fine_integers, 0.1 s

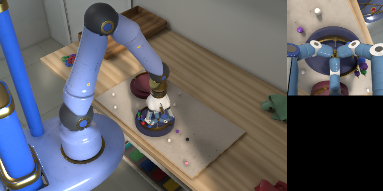R 374 -8 90, 0 0 -100, -66 75 0, 8, tips 0 -12 131, 10 6 131, -10 5 131. Base. Camera -158 -833 1141, 36 64 -68, 86 -50 -1
37411,-835,9033,11115,-29383,-35,802,0,-1237,13136,1035,597,13109,-1038,542,13124,0,0,0

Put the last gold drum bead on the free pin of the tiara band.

37332,-733,7965,11110,-29377,-44,0,0,-910,12958,496,321,12761,-474,301,12768,-1,3,0
